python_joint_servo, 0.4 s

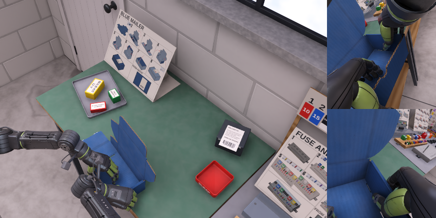R joints 66 21 -92 107 26 -111 141, 472 -81 874, 29 9 -95, 56 -82 10, 0, tips 26 45 120, 16 60 125, 4 53 122, -13 54 122, -28 56 109. L joints 39 35 -51 106 61 -62 7, 438 46 868, -14 -19 -97, -67 74 -5, 76, tips 15 -2 124, 21 -92 125, 4 -93 125, -12 -92 121, -28 -92 108. Torso joints 434. Base. Camera 236 -542 2012, 43 47 -77, 74 -67 0
right.servo_j([1.146, 0.361, -1.599, 1.874, 0.453, -1.945, 2.467])
right.gripper.move(0.000)
right.move_thumb(0.026, 0.045, 0.120)
right.move_index(0.016, 0.060, 0.125)
right.move_middle(0.004, 0.053, 0.122)
right.move_ring(-0.013, 0.054, 0.122)
right.move_little(-0.028, 0.056, 0.109)
left.servo_j([0.685, 0.610, -0.888, 1.853, 1.068, -1.087, 0.131])
left.gripper.move(0.076)
left.move_thumb(0.015, -0.002, 0.124)
left.move_index(0.021, -0.092, 0.125)
left.move_middle(0.004, -0.093, 0.125)
left.move_ring(-0.012, -0.092, 0.121)
left.move_little(-0.028, -0.092, 0.108)
torso.move(0.434)
base.move(0.000, 0.000, 0.000)

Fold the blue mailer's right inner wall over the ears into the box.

right.servo_j([1.134, 0.361, -1.602, 1.851, 0.460, -1.921, 2.460])
right.move_thumb(0.018, 0.056, 0.116)
right.move_index(0.020, 0.048, 0.121)
right.move_middle(0.004, 0.053, 0.123)
left.servo_j([0.688, 0.601, -0.903, 1.829, 1.079, -1.111, 0.127])
left.gripper.move(0.073)
left.move_middle(0.004, -0.086, 0.126)
left.move_ring(-0.012, -0.093, 0.122)
